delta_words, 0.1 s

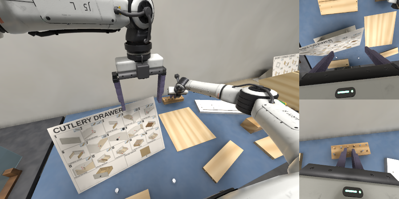R 190 503 648, -1 81 59, 100 0 2, 20. L -29 251 285, 0 100 0, 95 0 31, 128. Base. Camera 566, 0 64 77, 100 0 0

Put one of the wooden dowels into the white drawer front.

R down 9 away 2 tipaway 0 L right 0 B500500500
